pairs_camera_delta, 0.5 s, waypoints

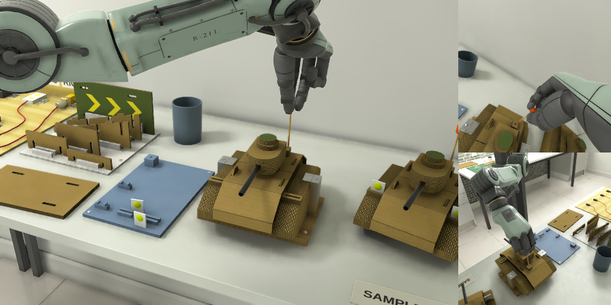R 114 -92 829, -1 82 58, 45 -51 73, 1, tips 20 46 149, 31 69 150, 8 61 149, -13 49 72. Camera 1354, 2 -88 -47

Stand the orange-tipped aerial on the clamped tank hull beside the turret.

position x=-5 y=+1 z=-2 grip=-1 thumb thumb_x=+1 thumb_y=+3 thumb_z=-1 index index_x=-1 index_y=-3 index_z=-1 middle middle_x=+0 middle_y=+1 middle_z=+0 ring ring_x=+0 ring_y=+0 ring_z=+0
